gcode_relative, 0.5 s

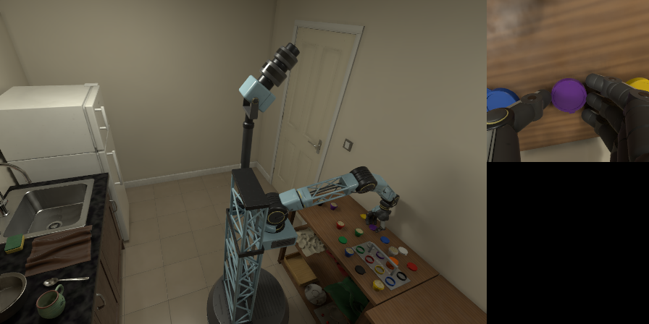R 910 31 27, 0 1 -100, 17 98 1, 51, tips 0 -37 176, 30 34 178, 0 38 179, -30 34 178. Base. Camera -406 -870 1261, 25 81 -53, 96 -25 7

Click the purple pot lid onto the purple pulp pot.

G91 G1 X-50.3 Y74.2 Z36.2 A0.0 B0.0 C0.0 S35.6
M100 (thumb) 0.0 2.5 -0.8
M100 (index) 0.0 -2.7 -0.1
M100 (middle) 0.0 -2.2 -0.8
M100 (ring) 0.0 -2.7 -0.1
